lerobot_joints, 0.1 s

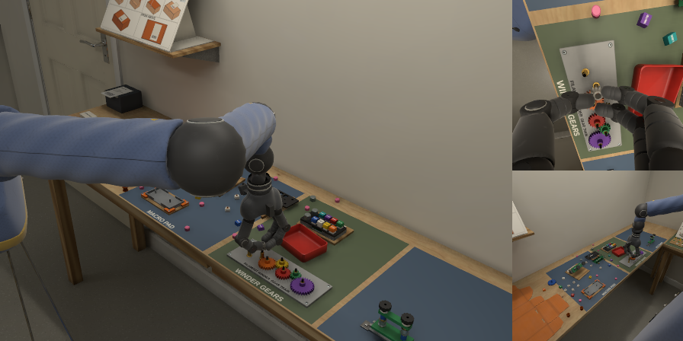R joints 105 50 -116 113 -72 -1 142, 716 -315 852, 8 -1 -100, 99 15 8, 4, tips 0 -16 158, 15 14 161, -15 6 160. Torso joints 646. Base. Camera 224 -1320 1699, 37 79 -49, 91 -42 1
{"j1.pos": 104.6, "j2.pos": 49.9, "j3.pos": -115.6, "j4.pos": 112.6, "j5.pos": -71.6, "j6.pos": -1.3, "j7.pos": 142.3, "grip.pos": 2, "thumb_x.pos": 0.0, "thumb_y.pos": -15.8, "thumb_z.pos": 158.4, "index_x.pos": 15.2, "index_y.pos": 14.3, "index_z.pos": 160.6, "middle_x.pos": -15.2, "middle_y.pos": 6.5, "middle_z.pos": 159.6, "t1.pos": 646.5, "forward.pos": 0.0, "left.pos": 0.0, "turn_left.pos": 0.0}

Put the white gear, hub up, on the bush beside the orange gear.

{"j1.pos": 104.6, "j2.pos": 50.0, "j3.pos": -115.6, "j4.pos": 112.6, "j5.pos": -71.7, "j6.pos": -1.3, "j7.pos": 142.8, "grip.pos": 0, "thumb_x.pos": 0.0, "thumb_y.pos": -13.9, "thumb_z.pos": 157.6, "index_x.pos": 15.2, "index_y.pos": 11.4, "index_z.pos": 159.5, "middle_x.pos": -15.2, "middle_y.pos": 6.1, "middle_z.pos": 159.7, "t1.pos": 646.5, "forward.pos": 0.0, "left.pos": 0.1, "turn_left.pos": 0.0}
